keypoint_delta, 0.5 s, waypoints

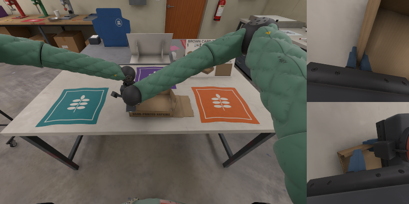R -135 506 483, -24 81 54, 2 -56 83, 0. L -139 557 554, 0 100 0, 100 0 -2, 9. Base. Head 0 45. Camera 588, 0 71 70, 100 0 0

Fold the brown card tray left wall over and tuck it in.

R499491501502502498502502498 L500500500516500500484500500 B500500500 E500499
